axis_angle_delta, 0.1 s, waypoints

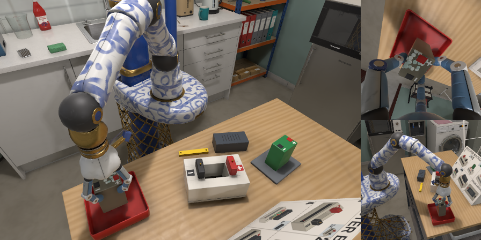R 336 -467 120, -1 -1 -100, 95 -32 0, 51, tips 0 -39 148, 23 18 145, -28 17 146. Camera 686 -561 623, -52 54 -66, 72 69 0

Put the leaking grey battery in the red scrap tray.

position: 0.3 0.1 -0.8; rotation: -0.22 -0.58 -0.79 1.5; gripper: 3.6; thumb: 0.0 2.9 -1.0; index: -0.4 -1.9 -0.5; middle: 0.2 -1.7 -0.3
